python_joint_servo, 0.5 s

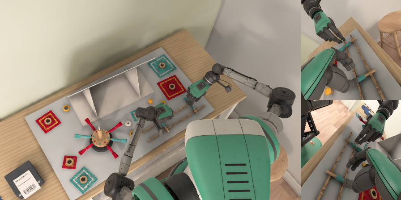R joints 29 72 -48 88 120 -68 -95, 379 -330 876, -1 11 -99, 0 99 11, 28, tips 15 25 125, 24 68 126, 6 68 125, -10 40 66, -22 39 59. L joints 34 8 -55 86 58 -64 -41, 378 -143 872, 0 -11 -99, 1 99 -11, 27, tips 15 -26 125, 23 -68 126, 6 -68 126, -10 -40 66, -21 -39 60. Torso joints 346. Base. Camera -45 374 2261, 35 -33 -88, -57 -82 8
right.servo_j([0.508, 1.249, -0.841, 1.528, 2.093, -1.185, -1.662])
right.gripper.move(0.028)
right.move_thumb(0.015, 0.025, 0.125)
right.move_index(0.024, 0.068, 0.126)
right.move_middle(0.006, 0.068, 0.125)
right.move_ring(-0.010, 0.040, 0.066)
right.move_little(-0.022, 0.039, 0.059)
left.servo_j([0.598, 0.146, -0.966, 1.509, 1.004, -1.119, -0.710])
left.gripper.move(0.027)
left.move_thumb(0.015, -0.026, 0.125)
left.move_index(0.023, -0.068, 0.126)
left.move_middle(0.006, -0.068, 0.126)
left.move_ring(-0.010, -0.040, 0.066)
left.move_little(-0.021, -0.039, 0.060)
torso.move(0.346)
base.move(0.000, 0.000, 0.000)

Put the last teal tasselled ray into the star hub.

right.servo_j([0.477, 1.165, -0.858, 1.420, 2.064, -1.166, -1.740])
right.gripper.move(0.015)
right.move_thumb(0.015, 0.032, 0.125)
right.move_index(0.024, 0.062, 0.126)
right.move_middle(0.006, 0.063, 0.125)
right.move_little(-0.021, 0.039, 0.059)
left.servo_j([0.565, 0.128, -0.977, 1.404, 1.022, -1.040, -0.805])
left.gripper.move(0.015)
left.move_thumb(0.015, -0.032, 0.125)
left.move_index(0.023, -0.062, 0.126)
left.move_middle(0.006, -0.062, 0.126)
